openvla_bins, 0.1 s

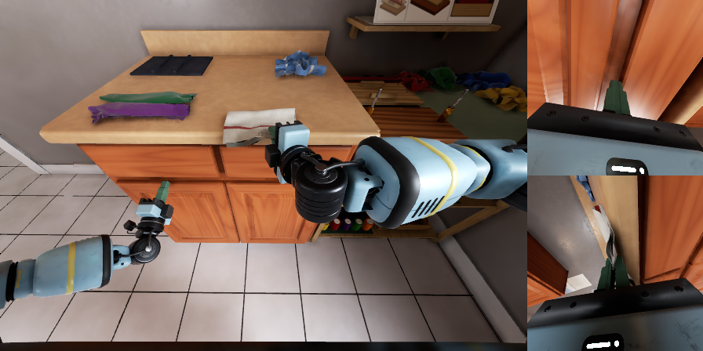R 24 -100 415, -27 -59 76, 0 79 62, 4. L -335 33 599, 0 -85 53, -2 -53 -85, 0. Base. Head 0 49. Camera 1157, 0 -66 -75

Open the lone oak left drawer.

128 128 128 128 128 128 14 128 127 129 128 128 128 0 128 128 128 128 128
